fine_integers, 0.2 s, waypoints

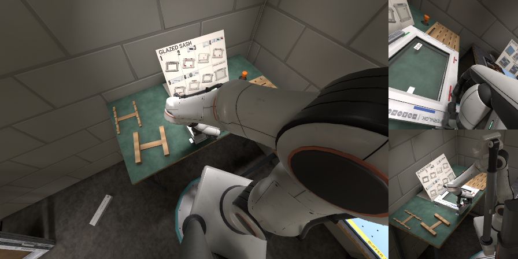R 343 232 51, -2 4 -100, 54 -84 -5, 11, tips 24 43 155, 25 89 154, 9 61 106, -14 57 94, -30 55 85. Base. Camera 2 178 699, 46 15 -87, 32 -95 0
34315,23245,5062,-29675,-8774,65,1084,2413,4312,15499,2498,8929,15440,906,6125,10555,-1389,5687,9404,-3000,5528,8465,0,0,0

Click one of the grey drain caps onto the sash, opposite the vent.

34245,23287,4677,-29624,-8787,143,1126,2421,4319,15498,2391,9052,15769,900,6144,10588,-1395,5688,9392,-2967,5528,8485,6,-2,1
